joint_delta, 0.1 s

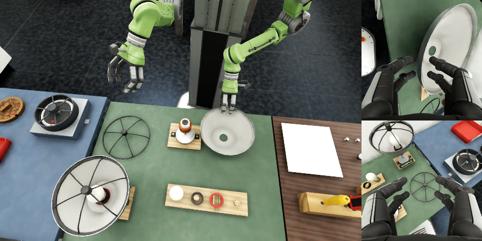R joints -4 -53 78 99 131 103 -101, 478 -245 341, 62 -25 -74, -38 -93 0, 57, tips 18 -37 146, 18 36 147, -18 36 147, -18 -36 147. L joints -43 -48 15 119 127 80 39, 306 148 88, 56 12 -82, 80 16 57, 27, tips 18 22 145, 18 -20 145, -18 -21 145, -18 21 145. Torso joints 817. Base. Camera 845 98 890, -46 -16 -88, -29 96 -2

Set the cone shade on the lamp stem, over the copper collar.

R500500500500500500500501t500499500i500500500m500500500r500500500 L536517492477521462487510t500504501i500494501m500495501r500505501 B500500500
